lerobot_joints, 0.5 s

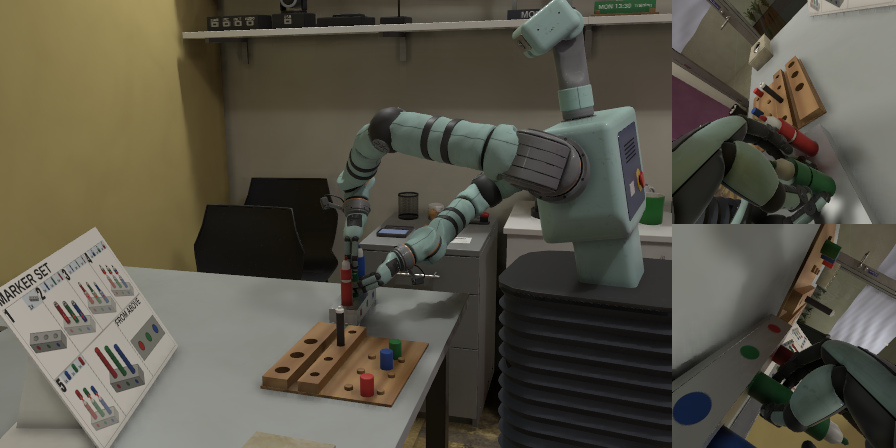R joints 67 28 -83 93 -18 -29 22, 528 110 67, 90 28 -34, -30 95 0, 20, tips 13 22 104, 20 55 105, 5 54 106. L joints 113 21 -121 64 -97 113 -47, 532 111 118, 0 0 -100, 46 -89 0, 38, tips 13 -14 104, 20 -65 105, 6 -65 105. Torso joints 195. Base. Camera -231 1541 610, 48 -85 -24, -88 -48 -3
{"right_j1.pos": 66.7, "right_j2.pos": 27.8, "right_j3.pos": -83.0, "right_j4.pos": 92.7, "right_j5.pos": -18.2, "right_j6.pos": -29.3, "right_j7.pos": 22.0, "right_grip.pos": 25, "right_thumb_x.pos": 13.4, "right_thumb_y.pos": 21.7, "right_thumb_z.pos": 104.2, "right_index_x.pos": 19.6, "right_index_y.pos": 54.8, "right_index_z.pos": 105.3, "right_middle_x.pos": 5.0, "right_middle_y.pos": 54.2, "right_middle_z.pos": 105.6, "left_j1.pos": 113.0, "left_j2.pos": 20.8, "left_j3.pos": -121.0, "left_j4.pos": 64.4, "left_j5.pos": -97.0, "left_j6.pos": 112.7, "left_j7.pos": -47.0, "left_grip.pos": 47, "left_thumb_x.pos": 13.2, "left_thumb_y.pos": -14.2, "left_thumb_z.pos": 104.5, "left_index_x.pos": 19.7, "left_index_y.pos": -64.9, "left_index_z.pos": 105.2, "left_middle_x.pos": 5.6, "left_middle_y.pos": -64.8, "left_middle_z.pos": 105.0, "t1.pos": 195.0, "forward.pos": 0.0, "left.pos": 0.0, "turn_left.pos": 0.0}

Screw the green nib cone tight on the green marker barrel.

{"right_j1.pos": 66.7, "right_j2.pos": 27.8, "right_j3.pos": -83.0, "right_j4.pos": 92.8, "right_j5.pos": -18.2, "right_j6.pos": -29.3, "right_j7.pos": 21.9, "right_grip.pos": 7, "right_thumb_x.pos": 14.2, "right_thumb_y.pos": 35.6, "right_thumb_z.pos": 100.5, "right_index_x.pos": 19.0, "right_index_y.pos": 48.1, "right_index_z.pos": 103.0, "right_middle_x.pos": 4.6, "right_middle_y.pos": 45.3, "right_middle_z.pos": 102.1, "left_j1.pos": 103.6, "left_j2.pos": 24.1, "left_j3.pos": -113.1, "left_j4.pos": 46.4, "left_j5.pos": -81.4, "left_j6.pos": 121.8, "left_j7.pos": -14.0, "left_grip.pos": 47, "left_thumb_x.pos": 13.2, "left_thumb_y.pos": -14.3, "left_thumb_z.pos": 104.5, "left_index_x.pos": 19.6, "left_index_y.pos": -64.8, "left_index_z.pos": 105.2, "left_middle_x.pos": 5.5, "left_middle_y.pos": -64.9, "left_middle_z.pos": 105.0, "t1.pos": 195.0, "forward.pos": 0.0, "left.pos": -0.1, "turn_left.pos": 0.0}
